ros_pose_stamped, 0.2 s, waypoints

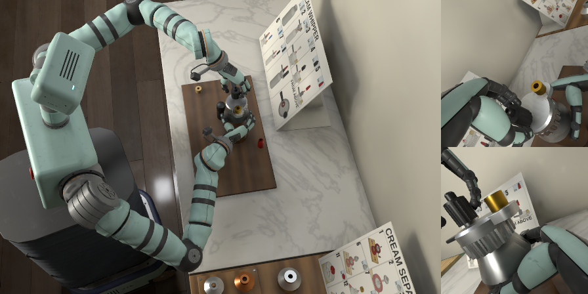R 574 -32 133, 30 92 -24, 95 -31 0, 76, tips 13 -5 105, 18 83 105, 4 84 105. L 576 -13 235, 0 -1 -100, -78 63 0, 33, tips 12 -16 104, 20 -62 105, 6 -62 105. Base. Camera 235 -810 1469, 16 45 -88, 92 -38 -3
right_pose: {position: {x: 0.5741, y: -0.0320, z: 0.1334}, orientation: {x: -0.637, y: -0.462, z: -0.500, w: 0.362}}
right_gripper: {position: 0.0756}
right_thumb: {thumb_x: 0.0129, thumb_y: -0.0047, thumb_z: 0.1045}
right_index: {index_x: 0.0182, index_y: 0.0833, index_z: 0.1049}
right_middle: {middle_x: 0.0039, middle_y: 0.0837, middle_z: 0.1051}
left_pose: {position: {x: 0.5760, y: -0.0127, z: 0.2348}, orientation: {x: 0.430, y: -0.903, z: 0.003, w: 0.001}}
left_gripper: {position: 0.0334}
left_thumb: {thumb_x: 0.0124, thumb_y: -0.0160, thumb_z: 0.1043}
left_index: {index_x: 0.0196, index_y: -0.0619, index_z: 0.1049}
left_middle: {middle_x: 0.0058, middle_y: -0.0620, middle_z: 0.1049}
base: {forward: 0.0000, left: 0.0000, turn_left: 0.000}

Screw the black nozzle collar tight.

right_pose: {position: {x: 0.5743, y: -0.0317, z: 0.1331}, orientation: {x: -0.637, y: -0.462, z: -0.499, w: 0.362}}
right_gripper: {position: 0.0606}
right_thumb: {thumb_x: 0.0127, thumb_y: 0.0108, thumb_z: 0.1064}
right_index: {index_x: 0.0170, index_y: 0.0718, index_z: 0.1060}
right_middle: {middle_x: 0.0037, middle_y: 0.0803, middle_z: 0.1053}
left_pose: {position: {x: 0.5764, y: -0.0144, z: 0.2352}, orientation: {x: 0.633, y: -0.774, z: 0.007, w: 0.002}}
left_gripper: {position: 0.0331}
left_thumb: {thumb_x: 0.0126, thumb_y: -0.0160, thumb_z: 0.1043}
left_index: {index_x: 0.0196, index_y: -0.0620, index_z: 0.1049}
left_middle: {middle_x: 0.0058, middle_y: -0.0621, middle_z: 0.1049}
base: {forward: 0.0000, left: 0.0001, turn_left: 0.001}
